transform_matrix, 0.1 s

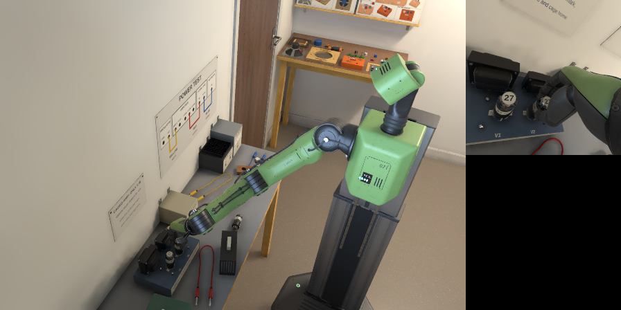R 435 -538 105, 4 -2 -100, -30 -96 1, 20, tips 16 31 123, 25 65 126, 6 66 125, -10 43 56. Base. Camera 1176 82 1300, -68 -38 -63, -52 85 4
matrix: 0.955 -0.295 0.043 0.435 -0.295 -0.955 -0.019 -0.538 0.047 0.006 -0.999 0.105; gripper: 0.020; thumb: 0.016 0.031 0.123; index: 0.025 0.065 0.126; middle: 0.006 0.066 0.125; ring: -0.010 0.043 0.056
base: 0.000 0.000 0.000

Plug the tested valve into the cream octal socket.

matrix: 0.952 -0.303 0.028 0.434 -0.303 -0.953 -0.007 -0.538 0.029 -0.002 -1.000 0.100; gripper: 0.005; thumb: 0.018 0.055 0.115; index: 0.022 0.049 0.121; middle: 0.006 0.051 0.120
